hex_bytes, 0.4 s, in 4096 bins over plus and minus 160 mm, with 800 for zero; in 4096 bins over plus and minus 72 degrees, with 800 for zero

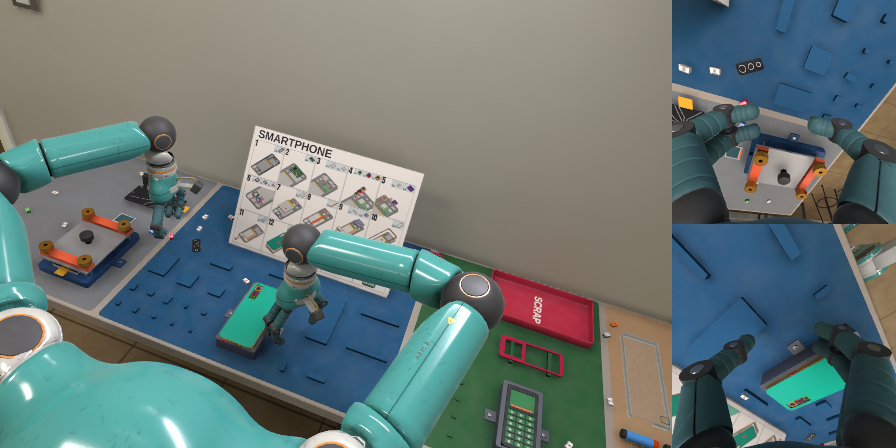R -6 827 637, -1 100 1, -82 0 -57, 65, tips 0 -42 146, 12 40 146, -12 40 146. L -310 772 857, -2 100 -4, -8 -4 -100, 47, tips 0 33 130, 12 -32 131, -12 -32 131. Base. Camera 881, 6 65 76, 100 -9 0

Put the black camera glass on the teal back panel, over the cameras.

8987AF6C48007FF81A7BE80080080080080080080080080086C76B86E80E7FC9A0C9F80078E8018008907FB800889802800800800
